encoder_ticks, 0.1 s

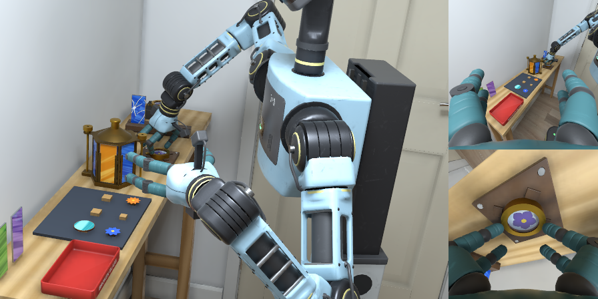R joints 25 111 -62 122 -115 43 167, 338 -512 890, 24 -23 -94, 68 73 0, 50, tips 19 -33 117, 19 33 116, -19 32 116, -19 -32 116. L joints -5 31 46 127 -56 93 -132, 343 265 1185, 33 -94 -11, -94 -33 -3, 112, tips 19 66 131, 19 -66 131, -19 -66 131, -19 66 131. Torso joints 729. Base. Camera 412 1252 1632, -15 -91 -38, -99 12 10
2333,3314,1344,3432,735,2536,3945,50,19,-33,117,19,33,116,-19,32,116,-19,-32,116,1987,2401,2574,3496,1410,3101,543,112,19,66,131,19,-66,131,-19,-66,131,-19,66,131,729,0,0,2048

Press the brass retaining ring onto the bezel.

2349,3357,1362,3457,789,2548,3913,50,19,-33,116,19,33,116,-19,32,116,-19,-32,117,1987,2400,2575,3496,1410,3102,542,112,19,66,131,19,-66,131,-19,-66,131,-19,66,131,729,0,0,2048
